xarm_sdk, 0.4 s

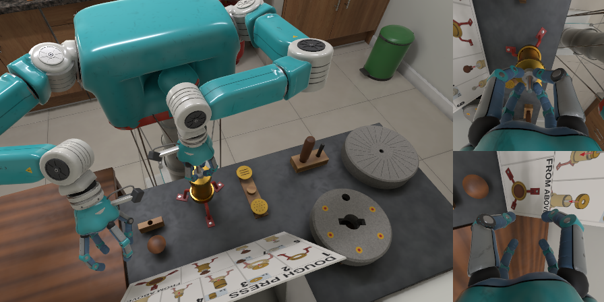R 516 -247 168, 57 4 -82, 54 -77 34, 58, tips 0 -36 123, 36 0 123, 0 36 123, -36 0 123. L 400 -22 181, 0 0 -100, -70 -72 0, 24, tips 0 19 123, 19 0 124, 0 -18 123, -18 0 123. Base. Camera 772 -101 769, -55 23 -81, 38 92 0
right.set_servo_cartesian([516.2, -246.9, 167.8, 157.5, -27.5, 45.7])
right.set_gripper_position(393)
right.move_thumb(0.0, -35.7, 122.9)
right.move_index(36.0, 0.0, 122.9)
right.move_middle(0.0, 36.1, 122.9)
right.move_ring(-36.0, 0.0, 123.1)
left.set_servo_cartesian([399.8, -22.1, 180.8, -179.8, -0.1, -44.2])
left.set_gripper_position(159)
left.move_thumb(0.0, 18.7, 123.3)
left.move_index(18.5, 0.0, 123.5)
left.move_middle(0.0, -18.3, 123.1)
left.move_ring(-18.2, 0.0, 123.1)
base.move(0.0, 0.0, 0.0)

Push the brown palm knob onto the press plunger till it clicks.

right.set_servo_cartesian([492.8, -202.9, 117.8, 172.8, -10.8, 41.0])
right.move_thumb(0.0, -35.2, 123.0)
right.move_index(35.7, 0.0, 122.9)
right.move_middle(0.0, 36.2, 122.9)
right.move_ring(-36.1, 0.0, 123.0)
left.set_servo_cartesian([405.2, 9.9, 217.2, -178.8, -6.3, -44.6])
left.set_gripper_position(161)
left.move_thumb(0.0, 18.8, 123.3)
left.move_index(18.9, 0.0, 123.5)
left.move_middle(0.0, -18.7, 123.1)
left.move_ring(-18.4, 0.0, 122.9)
